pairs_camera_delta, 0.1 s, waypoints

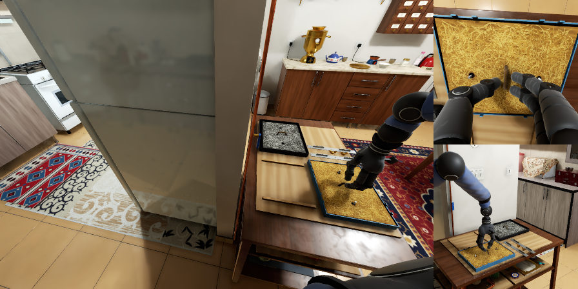R 589 160 697, -1 77 64, -22 62 -75, 18, tips 0 -21 177, 15 20 178, -15 19 178. Base. Camera 654, -1 -77 -64

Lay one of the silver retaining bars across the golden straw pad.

position x=-1 y=-13 z=-12 grip=-1 thumb thumb_x=+0 thumb_y=+1 thumb_z=+0 index index_x=+0 index_y=+0 index_z=+0 middle middle_x=+0 middle_y=-1 middle_z=+0 | base forward=+0 left=+0 turn_left=+0.0
